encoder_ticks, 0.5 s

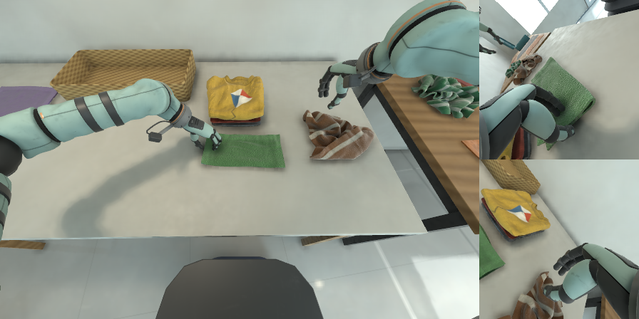R joints 98 83 -73 118 94 -74 75, 552 -219 173, 0 0 -100, 98 19 0, 29, tips 13 19 104, 18 61 105, 3 60 105. L joints 78 58 -68 97 124 -63 -29, 516 101 19, 0 0 -100, 3 100 0, 27, tips 13 -19 104, 17 -60 105, 3 -59 105. Torso joints 152. Base. Head 0 45. Camera 201 0 467, 51 0 -86, 0 -100 0
3160,2988,1219,3390,3115,1203,2897,29,13,19,104,18,61,105,3,60,105,2933,2706,1275,3152,3454,1329,1718,27,13,-19,104,17,-60,105,3,-59,105,152,0,0,2048,2047,2556

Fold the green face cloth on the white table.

3160,2988,1219,3389,3116,1203,2897,30,13,19,104,18,61,105,3,61,105,2933,2700,1273,3150,3449,1331,1720,0,18,-60,84,16,-32,94,4,-44,99,152,0,0,2048,2049,2556
